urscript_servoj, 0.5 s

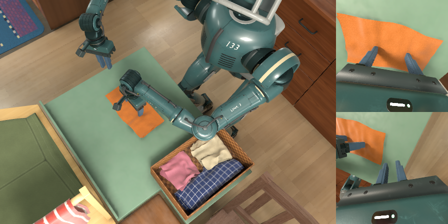R joints 102 61 -100 101 -72 79 8, 458 -260 91, 0 28 -96, 50 -83 -24, 21. L joints 74 -1 -75 75 71 -100 75, 457 -73 21, -1 -1 -100, 4 -100 1, 75. Torso joints 247. Base. Camera 734 437 1212, -28 -31 -91, -79 61 4
servoj([1.7725, 1.0716, -1.7401, 1.7642, -1.2551, 1.3832, 0.1425]) # right
rq_move(206) # right
servoj([1.2909, -0.0143, -1.3006, 1.3143, 1.2332, -1.7472, 1.3010]) # left
rq_move(80) # left
set_torso([0.247])
set_base([0.000, 0.000, 0.0000])

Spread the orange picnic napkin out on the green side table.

servoj([1.7718, 1.0708, -1.7402, 1.7626, -1.2547, 1.3830, 0.1415]) # right
servoj([1.2720, -0.0136, -1.3120, 1.3080, 1.2183, -1.7288, 1.2950]) # left
